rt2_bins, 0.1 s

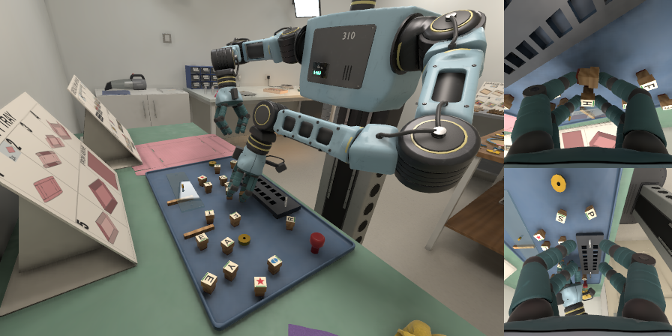R 334 -180 152, 0 34 -94, -100 0 0, 30, tips 19 -23 131, 19 23 131, -19 23 131, -19 -23 131. L 420 13 43, 29 -17 -94, 50 87 0, 22, tips 19 18 130, 19 -19 130, -19 -15 129, -19 15 129. Base. Camera 671 471 374, -49 -75 -44, -85 52 6

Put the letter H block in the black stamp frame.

0 128 128 128 128 128 128 187 128 128 128 128 128 128 128 128 128 128 128 128 128 135 139 128 128 128 239 128 128 128 128 128 128 128 128 128 128 128 128 128 128 128
